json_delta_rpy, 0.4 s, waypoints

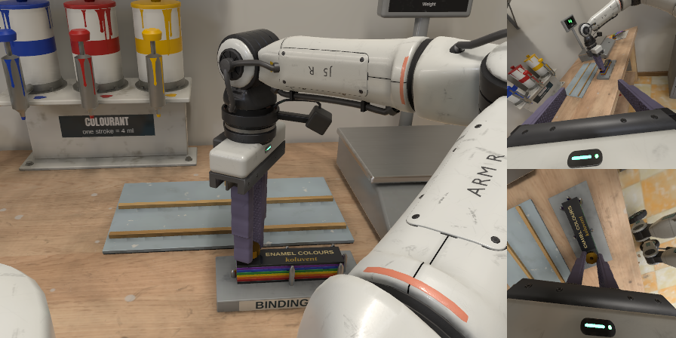R 467 -355 74, 0 0 -100, -74 67 0, 26. L 361 15 279, 39 -84 -38, -91 -29 -30, 128. Camera -45 -192 458, 85 -28 -44, -31 -95 1

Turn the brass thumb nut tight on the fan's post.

{"right": {"position": {"x": -0.2, "y": -0.2, "z": -0.8}, "rotation": {"roll": 0.0, "pitch": 0.0, "yaw": -0.2}, "grip": 0.32}, "left": {"position": {"x": 0.2, "y": -0.1, "z": -0.1}}}
